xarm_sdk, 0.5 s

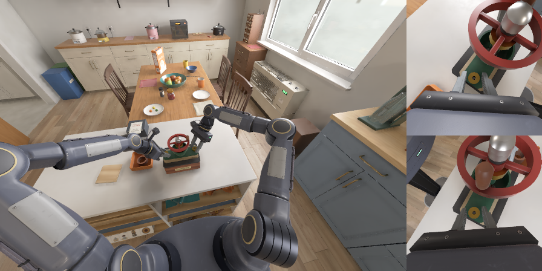R 509 -70 122, -29 48 -83, 86 51 0, 35. L 511 86 122, 27 -48 -84, -87 -50 0, 35. Base. Camera 51 -17 720, 66 -15 -73, -22 -98 0
right.set_servo_cartesian([509.2, -70.1, 121.8, -179.9, -34.3, 120.4])
right.set_gripper_position(271)
left.set_servo_cartesian([510.5, 86.5, 121.9, 179.9, -33.3, -60.1])
left.set_gripper_position(270)
base.move(0.0, 0.0, 0.0)

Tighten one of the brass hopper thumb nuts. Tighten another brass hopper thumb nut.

right.set_servo_cartesian([508.5, -70.0, 120.6, -179.8, -34.0, 146.2])
right.set_gripper_position(132)
left.set_servo_cartesian([510.7, 85.9, 122.7, 180.3, -33.6, -34.7])
left.set_gripper_position(131)
base.move(0.1, 0.1, 0.0)
